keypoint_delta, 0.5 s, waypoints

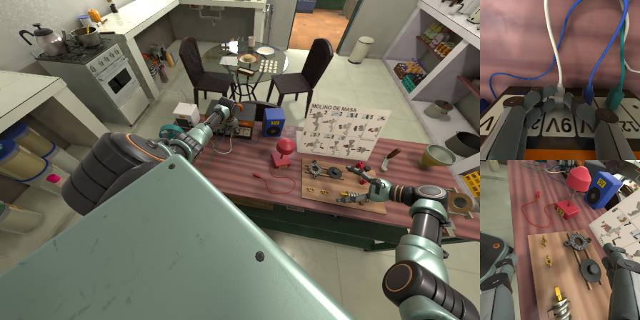R 449 626 292, -56 64 52, 45 -30 84, 126, tips 0 -75 146, 12 74 147, -12 74 147. L -50 704 661, 4 98 21, -98 0 20, 9, tips 0 12 145, 12 -14 147, -12 -13 147. Base. Camera 772, 0 83 55, 100 0 0

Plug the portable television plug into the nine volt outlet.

R500500499499500501499500501 L500499500496501501505501499t500503500i500498500m500498500 B500500500
